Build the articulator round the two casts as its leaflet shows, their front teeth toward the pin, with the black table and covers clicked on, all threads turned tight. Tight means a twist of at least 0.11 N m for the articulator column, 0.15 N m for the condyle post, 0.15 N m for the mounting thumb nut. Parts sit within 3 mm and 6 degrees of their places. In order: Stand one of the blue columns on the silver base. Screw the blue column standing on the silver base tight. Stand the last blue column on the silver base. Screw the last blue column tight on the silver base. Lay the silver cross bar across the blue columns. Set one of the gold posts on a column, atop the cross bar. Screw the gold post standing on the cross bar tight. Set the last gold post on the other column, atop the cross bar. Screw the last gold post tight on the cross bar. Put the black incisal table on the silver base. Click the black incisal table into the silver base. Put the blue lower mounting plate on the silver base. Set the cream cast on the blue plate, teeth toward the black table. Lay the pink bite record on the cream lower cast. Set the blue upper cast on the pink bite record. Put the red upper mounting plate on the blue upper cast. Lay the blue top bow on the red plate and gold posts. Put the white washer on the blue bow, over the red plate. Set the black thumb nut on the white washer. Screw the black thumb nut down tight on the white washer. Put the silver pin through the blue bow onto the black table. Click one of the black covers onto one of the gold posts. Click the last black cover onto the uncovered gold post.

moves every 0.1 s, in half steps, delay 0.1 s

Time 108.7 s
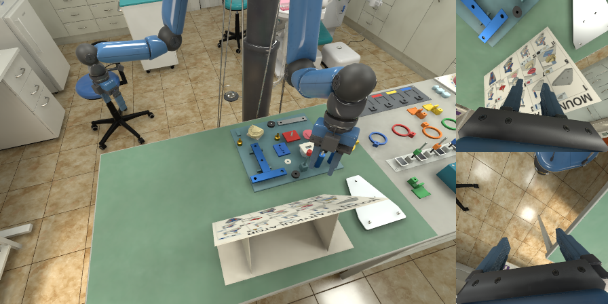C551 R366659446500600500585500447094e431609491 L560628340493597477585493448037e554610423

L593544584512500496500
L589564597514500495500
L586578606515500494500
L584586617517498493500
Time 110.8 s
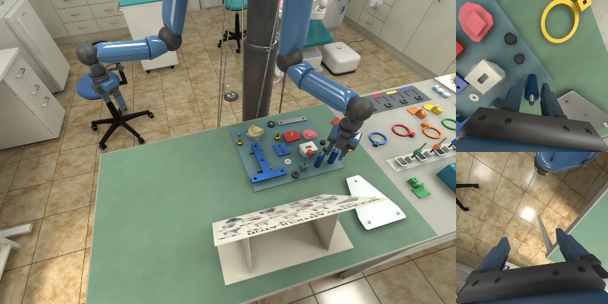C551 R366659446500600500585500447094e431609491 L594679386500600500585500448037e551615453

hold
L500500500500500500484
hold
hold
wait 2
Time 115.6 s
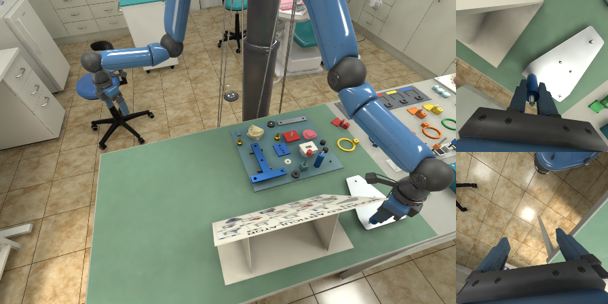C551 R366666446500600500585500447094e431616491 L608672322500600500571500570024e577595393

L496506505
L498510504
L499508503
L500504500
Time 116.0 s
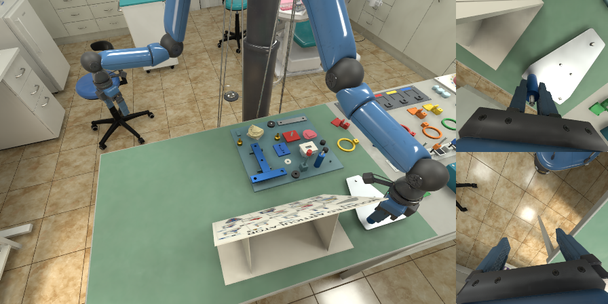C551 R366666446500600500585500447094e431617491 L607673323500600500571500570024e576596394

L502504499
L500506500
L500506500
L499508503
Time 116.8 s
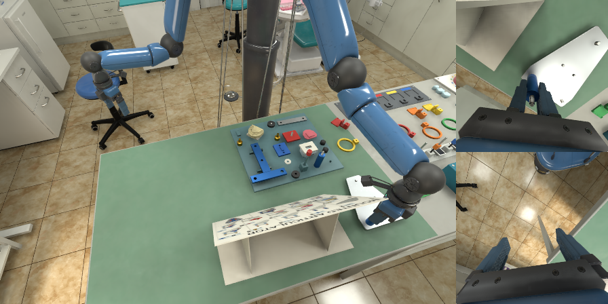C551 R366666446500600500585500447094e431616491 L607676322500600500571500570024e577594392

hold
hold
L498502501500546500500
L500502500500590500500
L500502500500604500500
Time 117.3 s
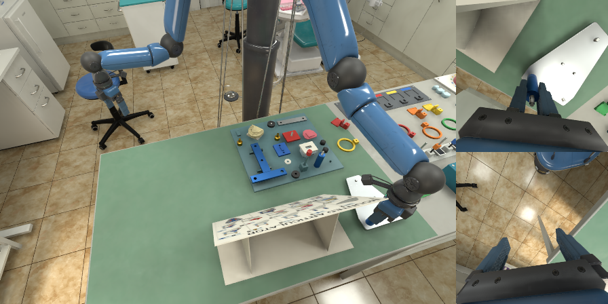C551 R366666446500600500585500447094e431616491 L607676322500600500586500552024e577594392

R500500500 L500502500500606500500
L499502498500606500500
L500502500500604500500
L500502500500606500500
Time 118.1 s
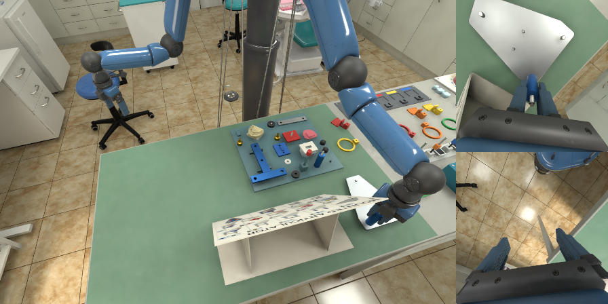C551 R366666446500600500585500447094e431617491 L607676322500600500555500417024e577594392

L498502501500606500500
L498502501500606500500
L498502501500606500500
L498502501500606500500
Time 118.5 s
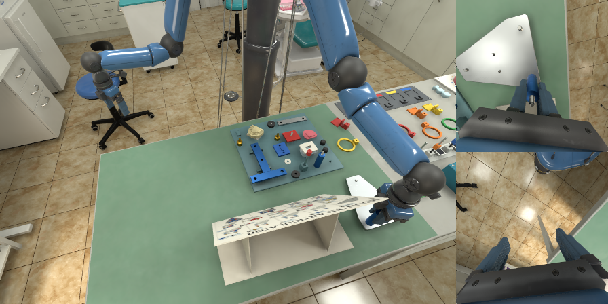C551 R366666446500600500585500447094e431617491 L607676322500600500468500405024e577594392

L498502501500598500510
L498502501500560500506
L498502501500520500500
hold
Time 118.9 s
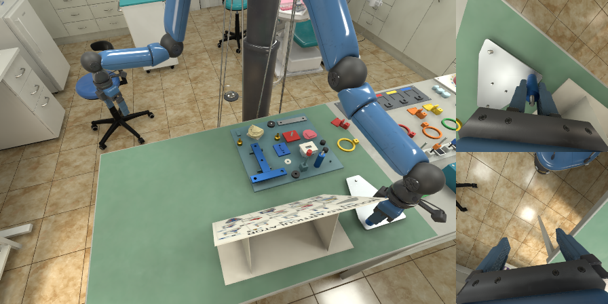C551 R366666446500600500585500447094e431617491 L607676322500600500422500437034e577594392

L501498497500492500500
L502498499500452500500
L502498499500410500500
L500500500500392500500
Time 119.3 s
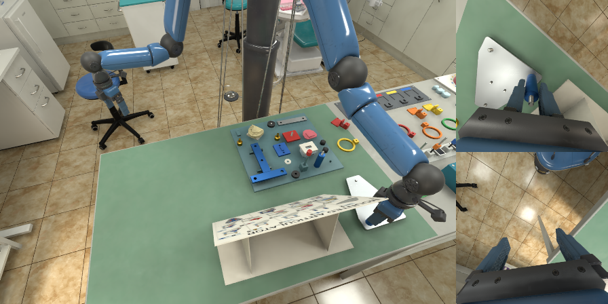C551 R366666446500600500585500447094e431617491 L607676322500600500440500420030e577593392

L500498500499390498500
L498500501500390500500
L500500500500390500500
L502498499500388500500
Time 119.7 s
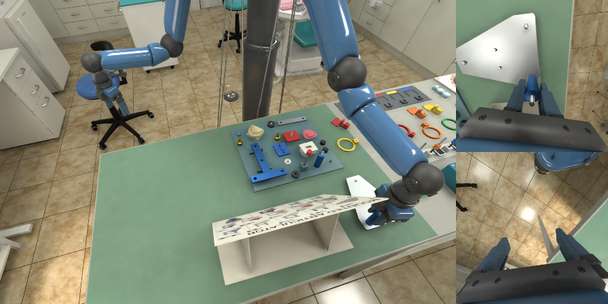C551 R366666446500600500585500447094e431617491 L607676322500600500520500402030e577594392

L500498500500388500500
L501498502500390500500
L501500502500390500500
L500500500500390500500
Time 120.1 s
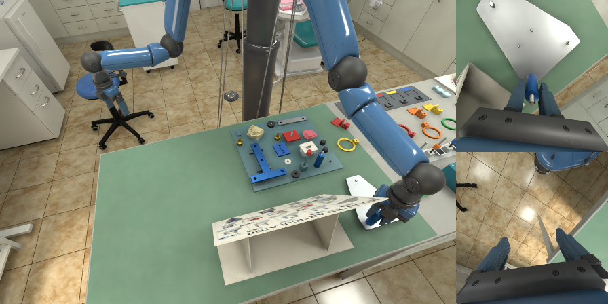C551 R366666446500600500585500447094e431617491 L607676322500600500582500442030e577594392

L500498500500388500500
L500498500500388500500
L501498502500390500500
L500498500500390500500
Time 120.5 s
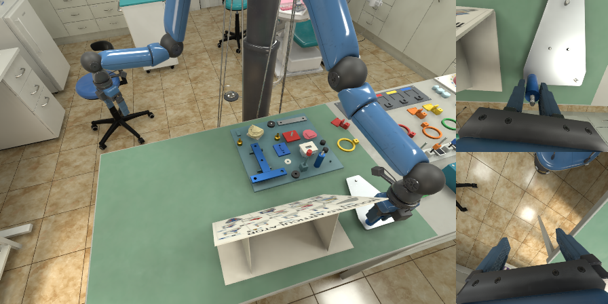C551 R366666446500600500585500447094e431617491 L607676322500600500594500534030e577594392

L500500500500396500491
L500500500500436500500
hold
hold
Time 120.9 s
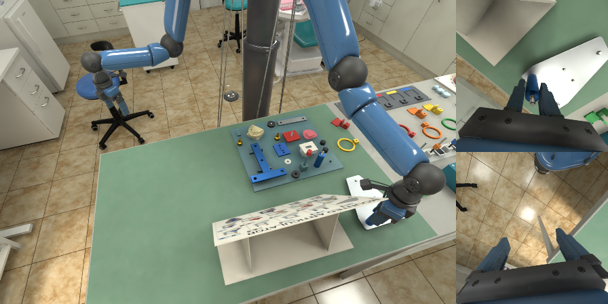C551 R366666446500600500585500447094e431617491 L608676322500600500558500582025e577593392

L500500500500500500500
hold
L500500500498500501496
hold
hold
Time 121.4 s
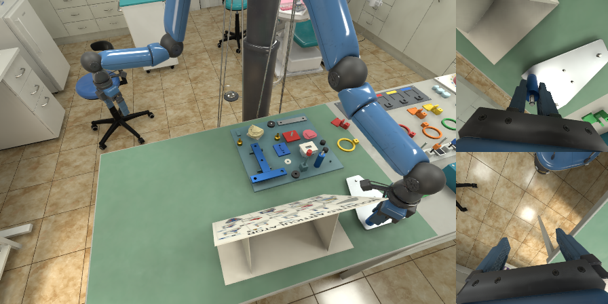C551 R366666446500600500585500447094e431617491 L608676322500600500558500582024e577594392

L500500500500548500500
L500500500500596500500
L500500500500610500500
L500500500500610500500
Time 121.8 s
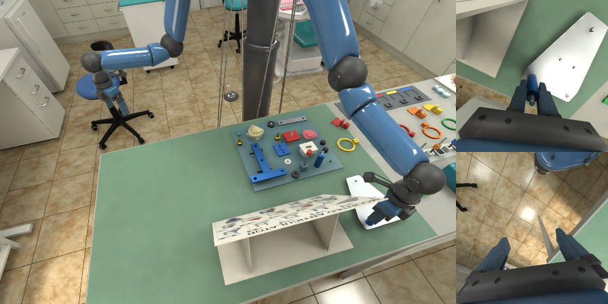C551 R366666446500600500585500447094e431617491 L607676322500600500593500537024e577594392

L500500500500610500500
L500500500500610500500
L500500500500610500500
L500500500500612500500
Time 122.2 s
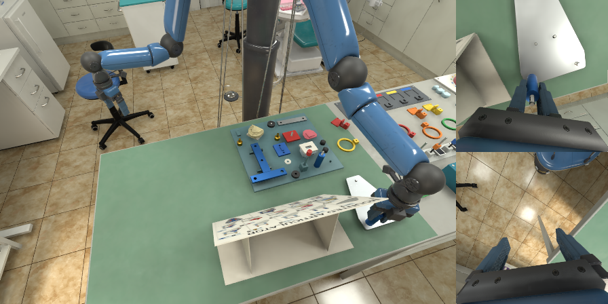C551 R366666446500600500585500447094e431617491 L607676322500600500593500464024e577594392

L500500500500612500500
L500500500500610500500
L500500500500610500500
L500500500500612500500
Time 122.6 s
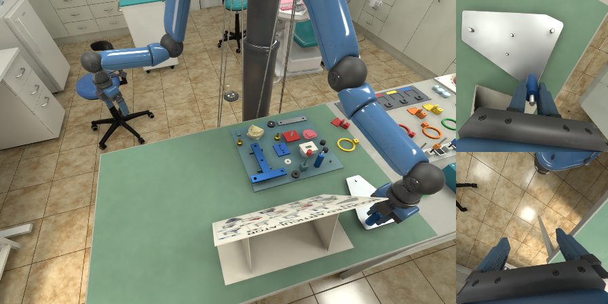C551 R366666446500600500585500447094e431617491 L607676322500600500524500403024e577594392

L500500500500612500500
L500500500500610500500
L500500500500610500500
L500500500500604500510
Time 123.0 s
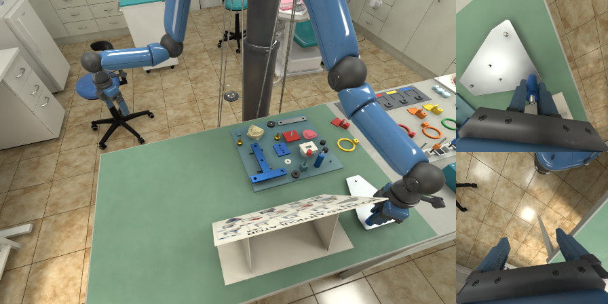C551 R366666446500600500585500447094e431617491 L607676322500600500443500418024e577594392

L500500500500564500506
L500500500500522500500
hold
hold
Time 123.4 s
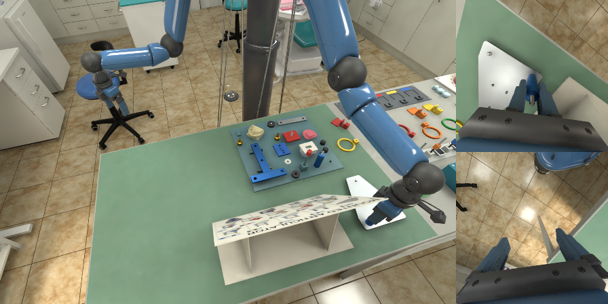C551 R366666446500600500585500447094e431617491 L607676322500600500421500438030e577594392

hold
L500498500500492500500
L500498500500452500500
L500498500500410500500
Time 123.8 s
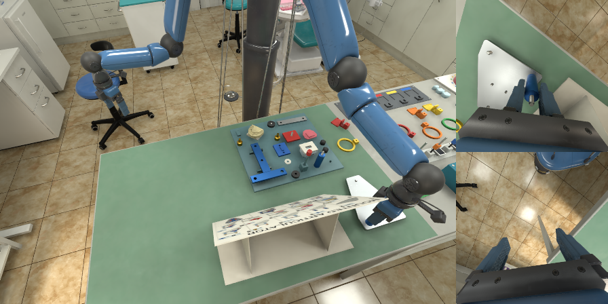C551 R366666446500600500585500447094e431617491 L607676322500600500432500426030e577594392

L500500500500392500500
L500500500500388500500
L500500500500390500500
L501500502500390500500
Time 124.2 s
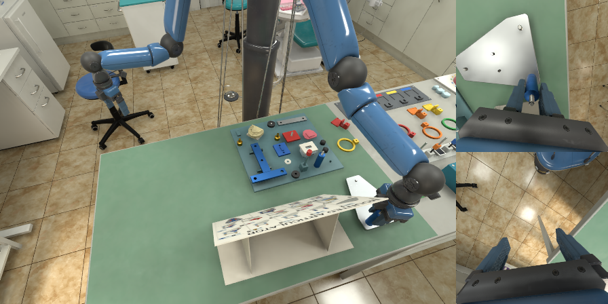C551 R366666446500600500585500447094e431617491 L607676322500600500510500401030e577594392

L501500502500388500500
L500498500500388500500
L500498500500390500500
L500500500500390500500
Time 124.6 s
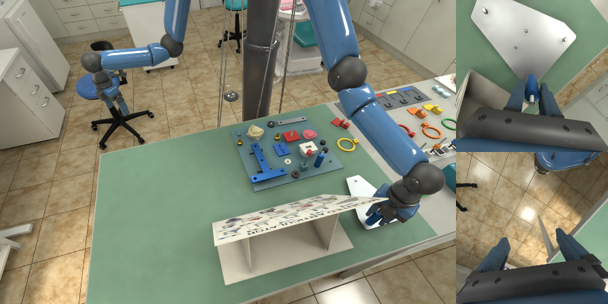C551 R366666446500600500585500447094e431617491 L607676322500600500582500442030e577594392

L500500500500390500500
L500498500500390500500
L501498502500390500500
L501500502500388500500
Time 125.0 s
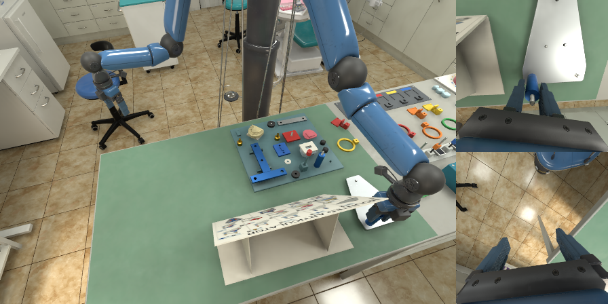C551 R366666446500600500585500447094e431617491 L607676322500600500597500524030e577594392

L500500500500388500500
L500500500498396501491
L500500500498436501500
hold
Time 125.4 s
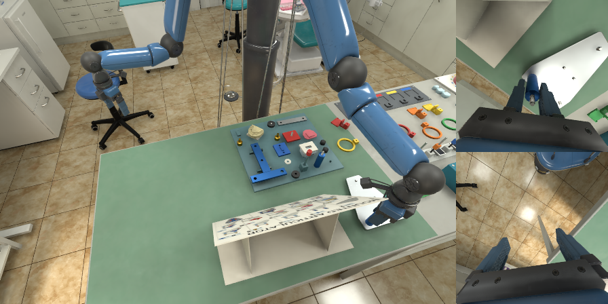C551 R366666446500600500585500447094e431617491 L607676322500600500559500581024e577594392

L500498500500498500500
hold
L500498500500500500496
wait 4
L500496500
hold
hold
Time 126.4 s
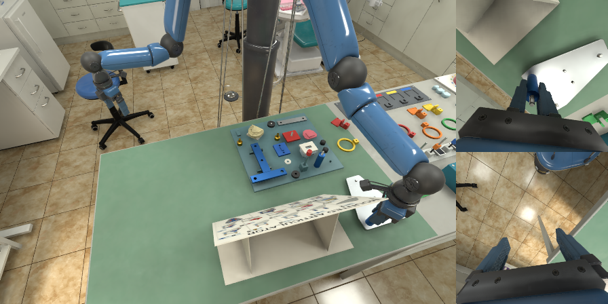C551 R366666446500600500585500447094e431617491 L607676322500600500558500582024e577594392

L500496500500548500500
L500496500500596500500
L499496498500610500500
L499496498500610500500
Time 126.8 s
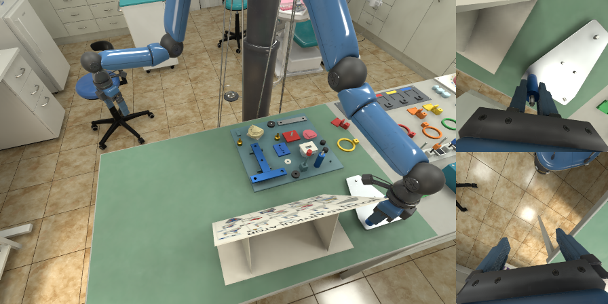C551 R366666446500600500585500447094e431617491 L607676322500600500588500547024e577594392

L500496500500610500500
L500496500500612500500
L500496500500612500500
L499496498500610500500
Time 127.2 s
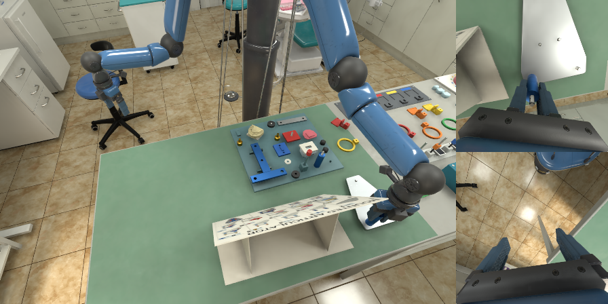C551 R366666446500600500585500447094e431617491 L607676322500600500593500464024e577594392

L499496498500610500500
L500496500500610500500
L500496500500612500500
L500496500500612500500
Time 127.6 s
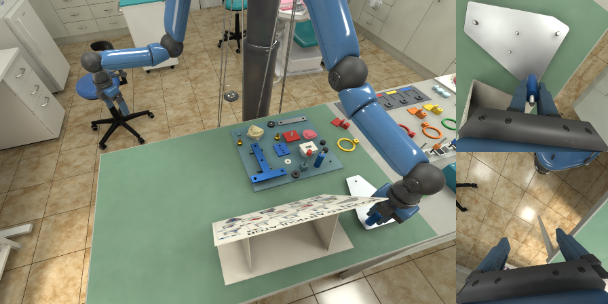C551 R366666446500600500585500447094e431617491 L607676322500600500544500410024e577594392

L500496500500612500500
L500496500500610500500
L500496500500610500500
L499496498500604500510
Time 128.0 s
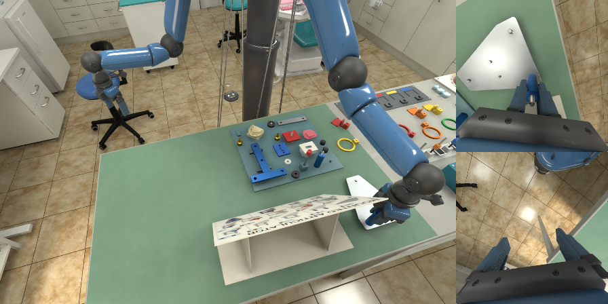C551 R366666446500600500585500447094e431617491 L607676322500600500452500412024e577594392

L499496498500564500506
L500496500500522500500
hold
hold
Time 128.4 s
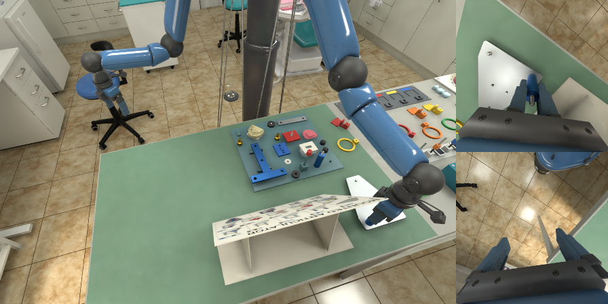C551 R366666446500600500585500447094e431616491 L608676322500600500421500438031e577593392

hold
L498502501500492500500
L498502501500452500500
L499500503500410500500
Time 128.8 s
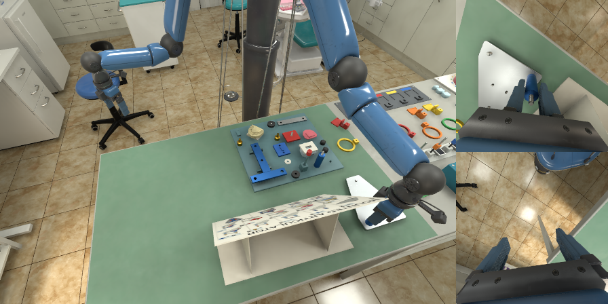C551 R366666446500600500585500447094e431616491 L607676322500600500426500432030e577594392

L501500502500392500500
L500500500500390500500
L500498500500388500500
L500498500500388500500
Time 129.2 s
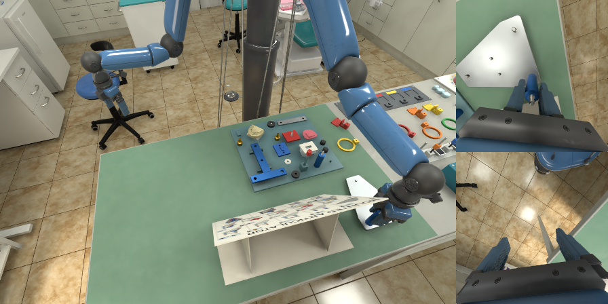C551 R366666446500600500585500447094e431617491 L607676322500600500499500400030e577594392

L500500500500390500500
L500500500500390500500
L500500500500388500500
L500498500500388500500
